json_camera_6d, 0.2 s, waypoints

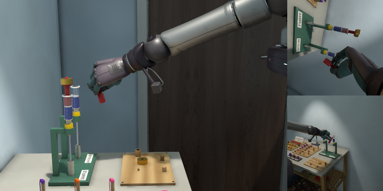R -140 -18 1128, -45 39 80, -82 18 -55, 8, tips 15 28 124, 23 53 125, 6 50 126, -10 43 58, -22 41 53. Base. Camera 446, -1 -98 -21
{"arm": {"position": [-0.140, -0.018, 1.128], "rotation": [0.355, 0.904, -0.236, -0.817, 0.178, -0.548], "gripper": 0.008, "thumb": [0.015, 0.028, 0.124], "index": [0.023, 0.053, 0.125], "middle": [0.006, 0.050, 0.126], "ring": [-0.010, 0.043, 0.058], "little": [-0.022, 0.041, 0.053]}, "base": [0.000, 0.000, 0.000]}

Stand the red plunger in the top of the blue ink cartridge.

{"arm": {"position": [-0.165, -0.051, 1.114], "rotation": [0.256, 0.965, -0.055, -0.825, 0.188, -0.534], "gripper": 0.000, "thumb": [0.015, 0.036, 0.122], "index": [0.023, 0.051, 0.125], "middle": [0.006, 0.046, 0.123], "ring": [-0.010, 0.042, 0.059], "little": [-0.022, 0.041, 0.052]}, "base": [0.000, 0.000, 0.000]}
